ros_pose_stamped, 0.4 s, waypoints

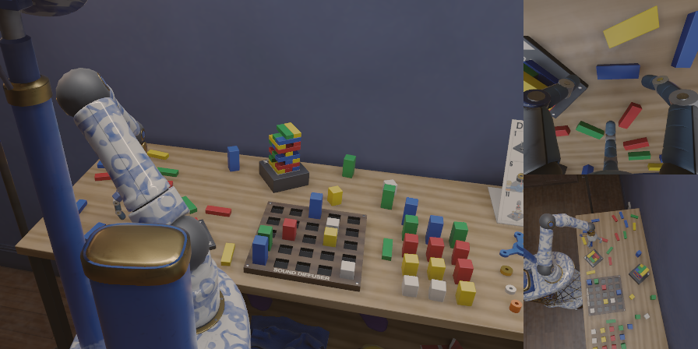R 442 196 52, 1 -2 -100, 75 66 0, 99, tips 0 -58 147, 50 29 147, -50 29 146. Base. Camera -674 -199 915, 84 5 -54, 6 -100 0
pose: {position: {x: 0.4417, y: 0.1956, z: 0.0519}, orientation: {x: 0.412, y: 0.911, z: -0.006, w: 0.007}}
gripper: {position: 0.0993}
thumb: {thumb_x: 0.0000, thumb_y: -0.0578, thumb_z: 0.1468}
index: {index_x: 0.0499, index_y: 0.0287, index_z: 0.1466}
middle: {middle_x: -0.0500, middle_y: 0.0287, middle_z: 0.1464}
base: {forward: 0.0000, left: 0.0000, turn_left: 0.000}

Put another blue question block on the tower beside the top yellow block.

pose: {position: {x: 0.4450, y: 0.2067, z: 0.0354}, orientation: {x: 0.392, y: 0.920, z: -0.002, w: -0.002}}
gripper: {position: 0.0996}
thumb: {thumb_x: 0.0000, thumb_y: -0.0580, thumb_z: 0.1468}
index: {index_x: 0.0505, index_y: 0.0286, index_z: 0.1465}
middle: {middle_x: -0.0498, middle_y: 0.0285, middle_z: 0.1464}
